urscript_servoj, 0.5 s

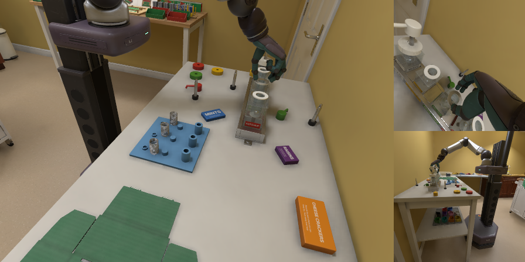R joints 51 59 62 97 -74 27 23, 624 -30 1011, 0 0 -100, 95 30 1, 35, tips 15 22 124, 23 72 125, 6 72 126, -10 41 62, -22 41 56. Torso joints 781. Base. Camera 582 -708 1289, -18 76 -63, 96 28 7
servoj([0.8942, 1.0224, 1.0824, 1.6868, -1.2841, 0.4674, 0.4091])
rq_move(161)
set_thumb([0.015, 0.022, 0.124])
set_index([0.023, 0.072, 0.125])
set_middle([0.006, 0.072, 0.126])
set_ring([-0.010, 0.041, 0.062])
set_little([-0.022, 0.041, 0.056])
set_torso([0.781])
set_base([0.000, 0.000, 0.0000])

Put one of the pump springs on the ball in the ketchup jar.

servoj([0.9223, 1.0008, 1.1077, 1.7001, -1.2570, 0.4839, 0.3939])
rq_move(155)
set_thumb([0.015, 0.020, 0.124])
set_index([0.023, 0.073, 0.125])
set_middle([0.006, 0.074, 0.125])
set_ring([-0.010, 0.040, 0.065])
set_little([-0.021, 0.039, 0.060])
